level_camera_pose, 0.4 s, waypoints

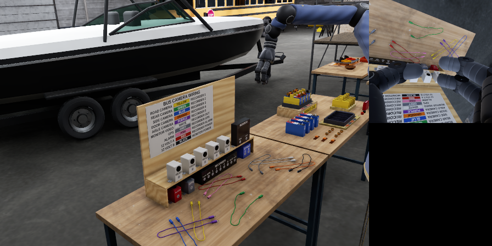R 371 385 1542, -22 94 -26, -45 -33 -83, 22, tips 0 -23 159, 15 22 160, -15 22 160. Base. Camera 1012, -2 35 94, 100 5 0
R593596636478594474455467417022t500500500i500500500m500500500 B500500500

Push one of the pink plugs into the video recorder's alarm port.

R597601642469588463454452425022t500499500
